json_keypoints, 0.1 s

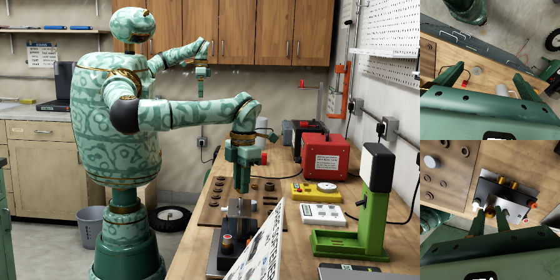R 405 -500 166, 0 0 -100, 42 -91 0, 24. L 309 341 310, 0 0 -100, 0 100 0, 110. Base. Camera 276 -1489 542, 4 97 -24, 100 -4 1
{"right": {"points": [405.3, -499.6, 285.5, 395.5, -479.6, 165.5, 414.2, -519.7, 165.5]}, "left": {"points": [309.3, 340.6, 429.7, 309.1, 405.7, 309.8, 309.2, 275.7, 309.7]}, "base": [0.0, 0.0, 0.000]}

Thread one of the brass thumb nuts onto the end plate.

{"right": {"points": [404.4, -498.7, 272.1, 397.8, -484.0, 151.9, 412.3, -515.2, 152.3]}, "left": {"points": [309.2, 340.8, 429.7, 309.1, 405.9, 309.7, 309.2, 275.9, 309.7]}, "base": [0.0, -0.2, 0.000]}
